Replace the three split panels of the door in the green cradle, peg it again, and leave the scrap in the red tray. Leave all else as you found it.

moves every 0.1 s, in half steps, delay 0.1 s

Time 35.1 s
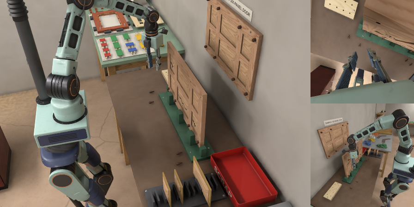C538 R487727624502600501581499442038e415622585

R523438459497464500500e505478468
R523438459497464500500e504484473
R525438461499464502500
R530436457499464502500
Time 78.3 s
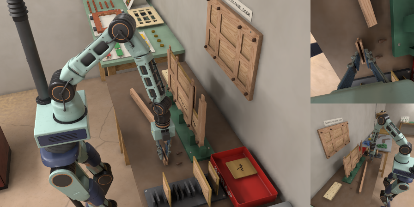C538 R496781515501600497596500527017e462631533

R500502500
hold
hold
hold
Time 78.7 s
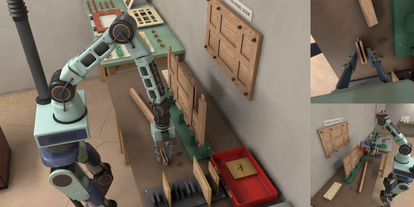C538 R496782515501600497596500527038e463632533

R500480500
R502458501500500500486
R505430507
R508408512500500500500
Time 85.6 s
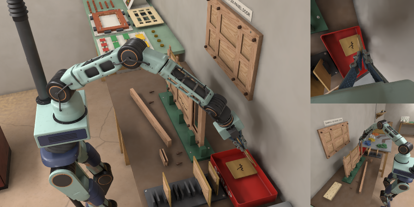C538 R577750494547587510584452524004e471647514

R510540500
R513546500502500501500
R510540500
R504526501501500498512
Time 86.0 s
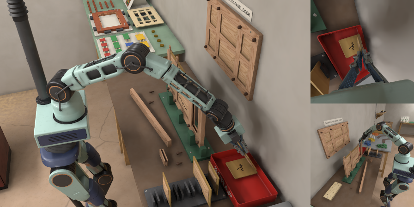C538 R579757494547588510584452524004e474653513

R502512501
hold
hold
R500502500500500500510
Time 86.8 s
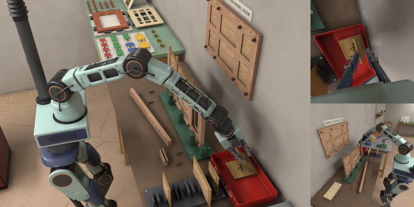C538 R579764494547588511584452524034e475656511

R478546495
R479544493500500500523
R481538495
R483528496
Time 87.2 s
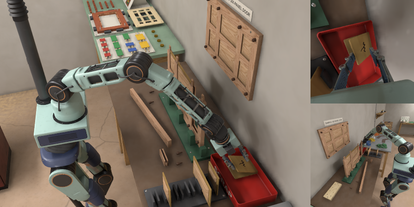C538 R575773493547588511584452524059e476659508

R481516495
R484504494
R490498497
hold
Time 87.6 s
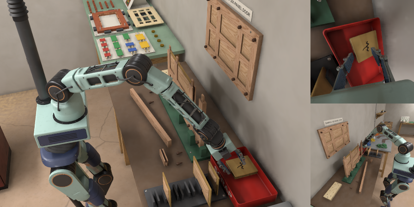C538 R571777492547588510584452524065e475658505

R500500500
hold
R500498500
R500482500
R497460497500500500460
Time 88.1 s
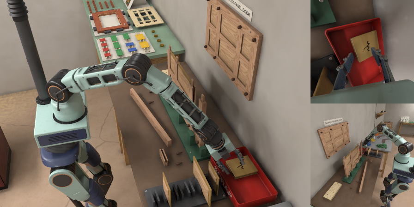C538 R570776492547588511584452524065e474658505

R484434492499500502460e480448518
R467420486499500504460
R448418478498500509465
R430426468496500515500
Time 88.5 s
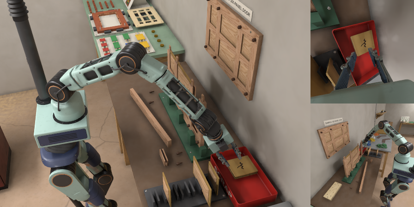C538 R565762490545589510585454524040e470648507

R418436464495500519500
R412444462495500522500
R411452458494500523500
R408456455494500523500e471462520
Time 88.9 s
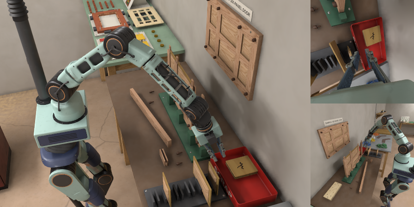C538 R548748482534594506590466526024e461634511

R403462454494500523500e473466520
R402466456494500526500
R403474454492500525500
R402482453494500523500
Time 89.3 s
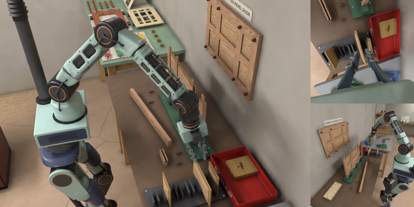C538 R527740473517598502595483527024e455625514

R399496453495500522500
R402512453495500519500
R412534456496500515500
R427550463497500510500
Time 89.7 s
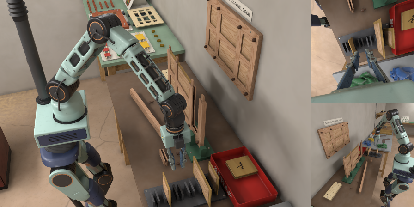C538 R506740463504600498596497527024e449621513

R454552478
R478544489e515516491
R494524498
hold
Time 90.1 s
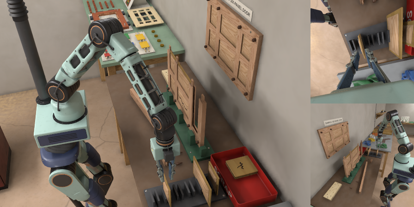C538 R497751459500600497596500527024e451623510

hold
hold
R501516498
R501532498
R501538498
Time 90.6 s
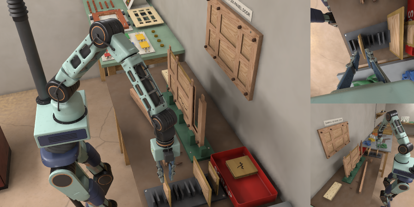C538 R497752459500600497596500527024e452624509

R500532500
R500518500
R500506500
hold
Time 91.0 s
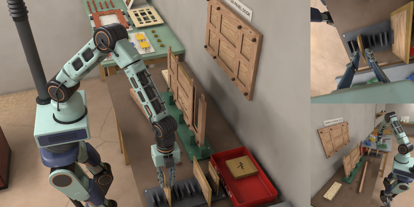C538 R497759459500600497596501527024e454628507

R500500500502500501476
hold
hold
hold
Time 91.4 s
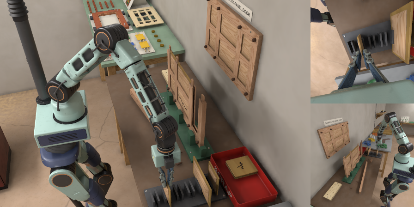C538 R497759459500600498596501527005e455628507

hold
hold
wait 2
R500482500
R500460500
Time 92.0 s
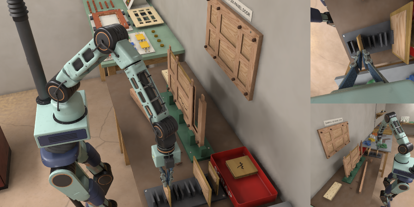C538 R497759459500600498596501527004e455628507

R500428503
R504410508
R511402522e464460538
R516404537
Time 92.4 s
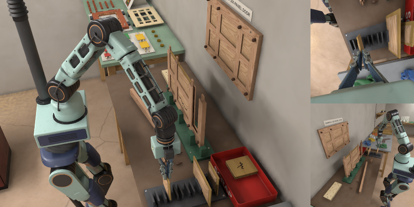C538 R497745459500600497596501527004e448621511

R523408550
R525412557
R529418560
R530420564
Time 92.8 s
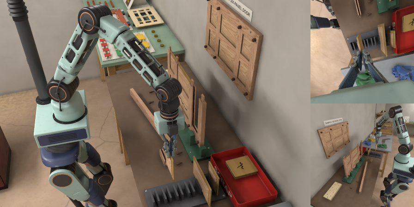C538 R502725469500600497596501527004e441614519

R531422567
R532422568
R532424571
R532426568
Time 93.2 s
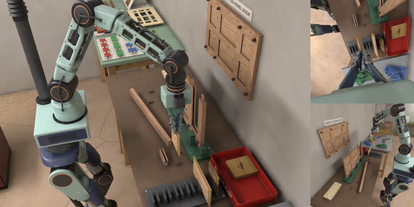C538 R509707483500600497596501527004e435610525

R532426571
R534428572
R536432573
R537432575
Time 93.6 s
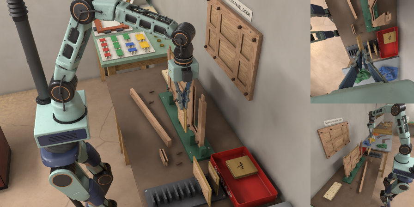C538 R516691498500600497596501527004e434610529

R536436576
R536440579e525516526
R538448580
R541454588
